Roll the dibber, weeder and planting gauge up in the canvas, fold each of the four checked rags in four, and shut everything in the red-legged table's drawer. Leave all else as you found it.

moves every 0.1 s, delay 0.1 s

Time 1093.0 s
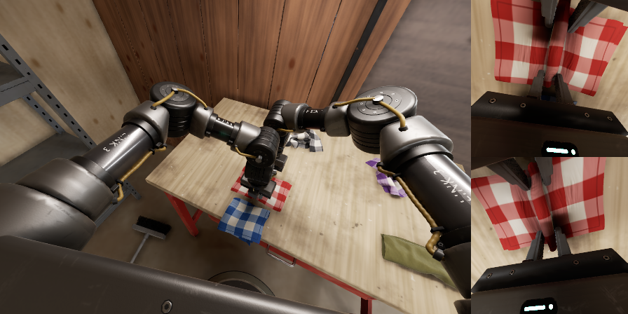C550 R534655352493599486412500547023e573555320 L524655332507599514587501451023e466563340

hold
R499502500
R498501500 L500500500
R498500501500500500497 L500499500500500500497
R498499501500500500496 L500498500500500500496
R498498501500500500509 L500498501500500500509
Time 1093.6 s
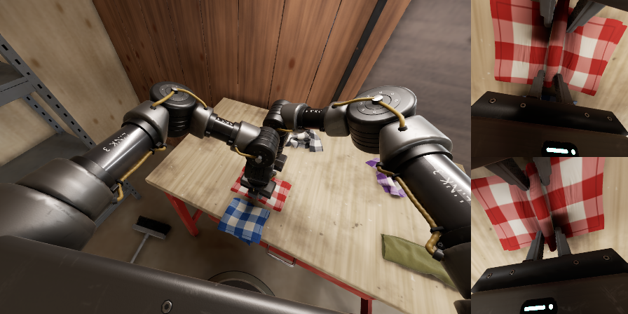C550 R534655352493599486412500547019e573555320 L524655332507599514587501451021e466563339

hold
hold
R500500499500500500493 L500500500500500500493
hold
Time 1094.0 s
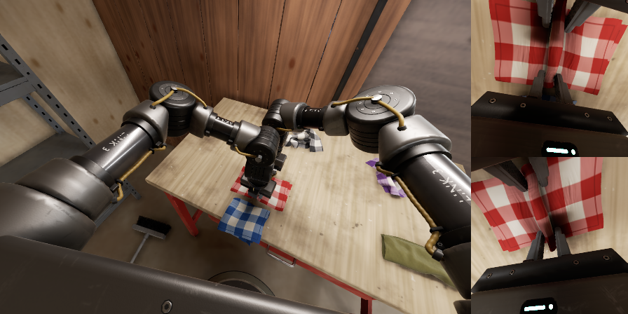C550 R533655352493599486412500547022e572555320 L524655332507599514587501451021e466562339

R500500500
hold
hold
R500500500500500500495 L500500499500500500495
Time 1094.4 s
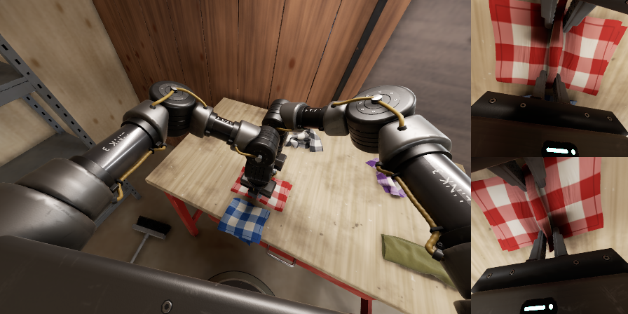C550 R533655352493599486412500547015e572555320 L524655332507599514587501451014e466562339

hold
hold
hold
R500500500500500500497 L500500500500500500497
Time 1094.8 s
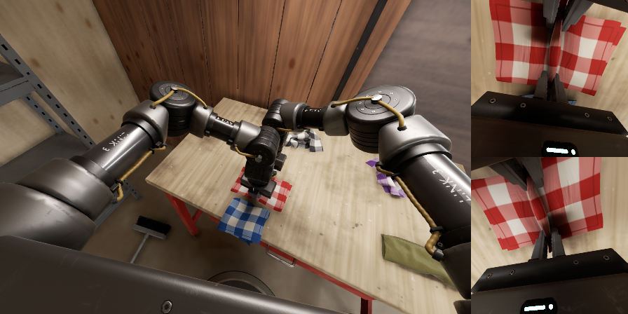C550 R533655352493599486412500547010e572555320 L524655332507599514587501451009e466562339

hold
L500500500500500500495
hold
hold
